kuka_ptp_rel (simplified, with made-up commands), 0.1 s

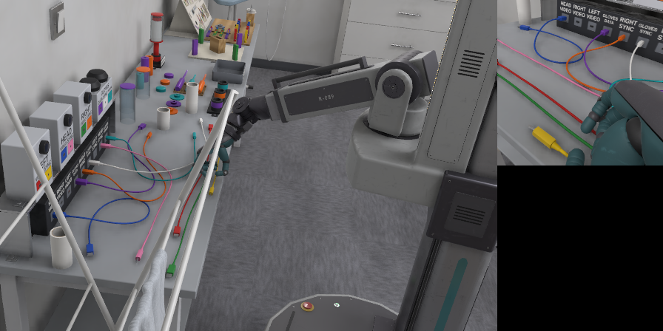R joints 15 62 20 52 -63 -59, 520 37 24, -24 44 -87, 88 48 0, 7, tips 18 29 104, 18 66 105, 6 36 86, -9 32 78, -19 32 70. Torso joints 701. Base. Camera 61 1417 874, 22 -85 -48, -95 -30 10

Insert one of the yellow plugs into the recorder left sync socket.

PTP_REL {A1 -0.69, A2 -0.46, A3 -2.6, A4 0.35, A5 0.41, A6 -0.38}
GRIP(7.3)
